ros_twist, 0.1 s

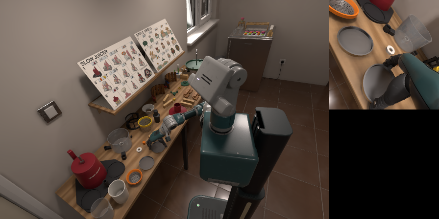R 406 -220 780, 0 -1 -100, 97 25 -1, 91, tips 15 -8 124, 24 98 126, 6 98 126, -10 42 56, -22 41 51. Base. Camera 94 417 1661, 26 -73 -63, -96 -24 -12

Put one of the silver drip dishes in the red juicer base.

twist: {linear: {x: 0.041, y: 0.042, z: 0.094}, angular: {x: -0.01, y: 0.02, z: -0.33}}
gripper: {position: 0.076}
thumb: {thumb_x: 0.000, thumb_y: 0.000, thumb_z: 0.000}
index: {index_x: 0.000, index_y: 0.000, index_z: 0.000}
middle: {middle_x: 0.000, middle_y: 0.000, middle_z: 0.000}
ring: {ring_x: 0.000, ring_y: 0.000, ring_z: 0.000}
little: {little_x: 0.000, little_y: 0.000, little_z: 0.000}
cmd_vel: {linear: {x: 0.000, y: 0.000}, angular: {z: 0.00}}
